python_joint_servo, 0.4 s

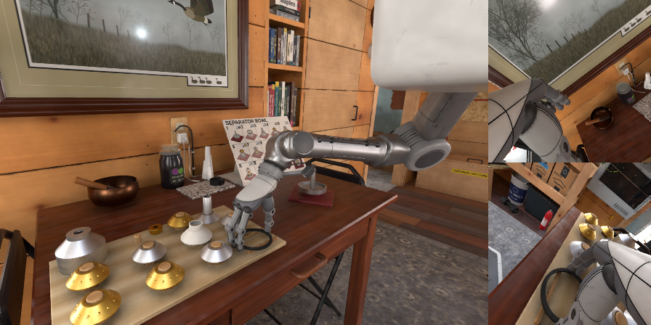R joints 20 31 -56 115 50 -63 -27, 420 -27 29, 0 0 -100, 0 100 0, 84, tips 11 2 134, 25 101 136, 6 101 136, -11 44 65. L joints 81 57 -39 113 70 -105 64, 646 193 603, 0 0 -100, -100 0 0, 104, tips 9 10 133, 25 -112 135, 7 -113 135, -11 -113 131. Torso joints 816. Camera 25 315 351, 76 -60 -25, -62 -79 0
right.servo_j([0.348, 0.547, -0.969, 2.005, 0.872, -1.106, -0.467])
right.gripper.move(0.084)
right.move_thumb(0.011, 0.002, 0.134)
right.move_index(0.025, 0.101, 0.136)
right.move_middle(0.006, 0.101, 0.136)
right.move_ring(-0.011, 0.044, 0.065)
left.servo_j([1.420, 0.986, -0.681, 1.971, 1.229, -1.838, 1.126])
left.gripper.move(0.104)
left.move_thumb(0.009, 0.010, 0.133)
left.move_index(0.025, -0.112, 0.135)
left.move_middle(0.007, -0.113, 0.135)
left.move_ring(-0.011, -0.113, 0.131)
torso.move(0.816)

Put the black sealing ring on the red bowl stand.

right.servo_j([0.370, 0.568, -0.950, 2.082, 0.885, -1.158, -0.411])
right.gripper.move(0.069)
right.move_thumb(0.011, 0.017, 0.134)
right.move_index(0.025, 0.095, 0.136)
right.move_middle(0.006, 0.093, 0.135)
right.move_ring(-0.011, 0.046, 0.061)
